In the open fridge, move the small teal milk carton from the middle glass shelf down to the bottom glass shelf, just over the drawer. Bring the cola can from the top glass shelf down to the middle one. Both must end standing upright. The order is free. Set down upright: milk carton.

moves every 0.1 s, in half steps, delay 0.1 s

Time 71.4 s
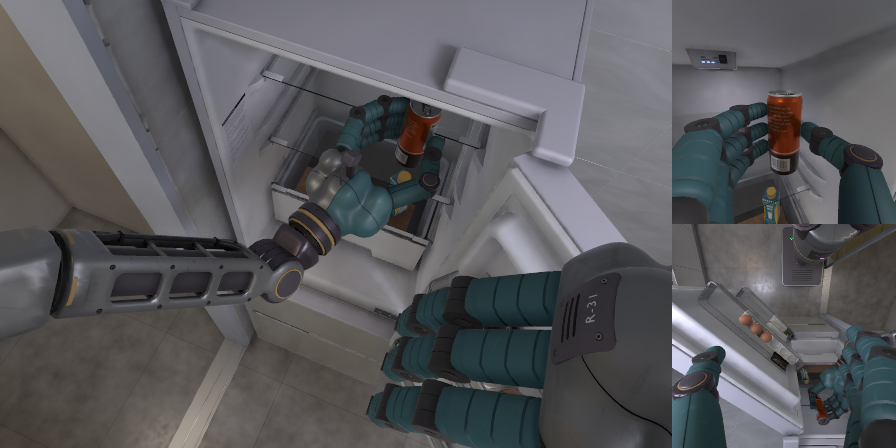C561 R544592256500600500407500537202t500381732i537616735m500616735r463616735e528561161 L542655375567495574574500432052t500542732i537462734m500461735r463461734e408587270

L500608502
L498604500
L496598498
L498586498
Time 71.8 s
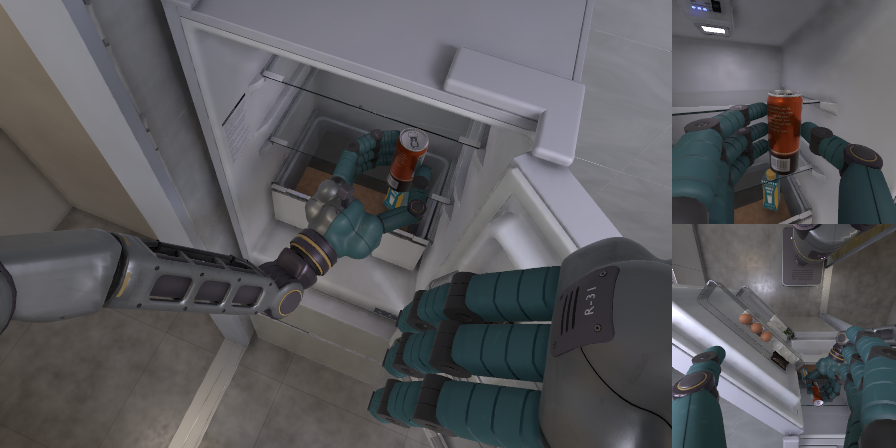C561 R544592257500600500407500537202t500381732i537616735m500616735r463616735e528561161 L542678376568494574574500432052t500542732i537462734m500461735r463461734e413600281

L498572500e528554533
L498550500
L498530498
L496512498
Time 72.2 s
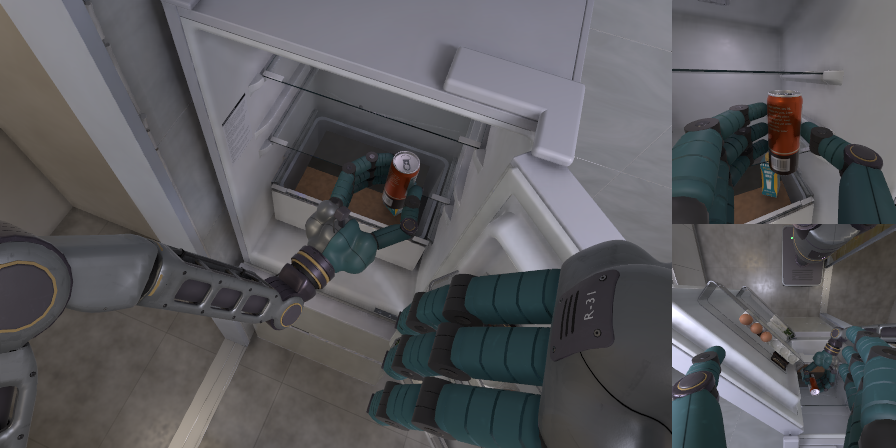C561 R544592256500600500407500537202t500381732i537616735m500616735r463616735e528561160 L542694376568494573573500432052t500542732i537462734m500461735r463461734e418611288

hold
hold
hold
hold
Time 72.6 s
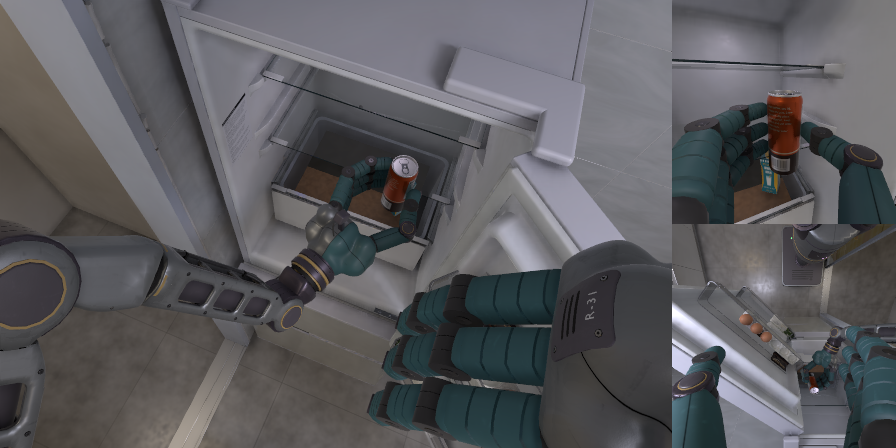C561 R544592256500600500407500537202t500381732i537616735m500616735r463616735e528561160 L542696376568494573573500432052t500542732i537462734m500461735r463461734e419612289

L503494512
L509496529
L517498550
L521500561
